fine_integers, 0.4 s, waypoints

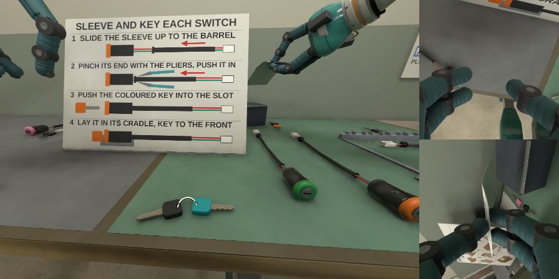R 610 -211 997, 81 42 -41, -43 -5 -90, 0, tips 0 -9 145, 12 6 146, -12 7 146. L 432 234 970, 0 0 -100, 0 -100 0, 34, tips 0 26 145, 12 -25 147, -12 -25 146. Base. Head -4 20. Camera 188 -6 943, 94 -6 -34, -7 -100 0
60961,-21123,99740,-16571,11968,-5992,0,0,-860,14458,1151,642,14603,-1151,722,14583,43247,23361,96960,31384,74,21,3355,0,2587,14544,1151,-2494,14664,-1151,-2460,14637,0,0,0,-683,3504

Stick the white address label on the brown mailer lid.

58035,-21483,101263,-16597,11969,-5960,0,0,-763,14407,1151,551,14557,-1152,668,14550,43282,23377,96983,31394,72,22,3413,0,2628,14501,1152,-2550,14651,-1151,-2495,14645,-65,43,0,-637,3498
